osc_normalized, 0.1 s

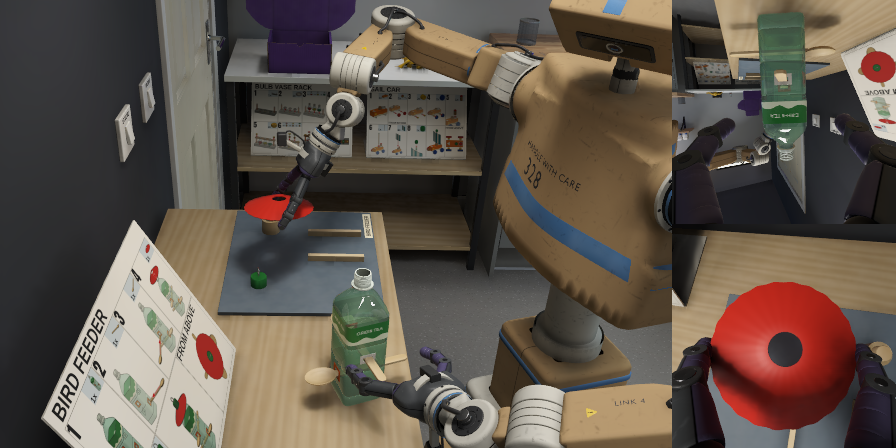R 480 -339 148, 56 3 -83, -12 -99 -11, 126, tips 0 -76 145, 0 77 145. L 423 151 151, 9 -95 -31, 100 9 0, 100, tips 0 59 146, 0 -58 147. Base. Camera 734 849 812, -26 -83 -50, -96 28 3

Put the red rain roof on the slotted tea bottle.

[0.003, 0.145, 0.071, 0.007, 0.001, 0.079, -0.92, 0.000, 0.000, 0.000, 0.000, 0.000, 0.000, 0.000, 0.000, 0.000, 0.000, 0.000, 0.000, -0.60, 0.000, 0.000, 0.000, 0.000, 0.000, 0.000, 0.000, 0.000, 0.000]
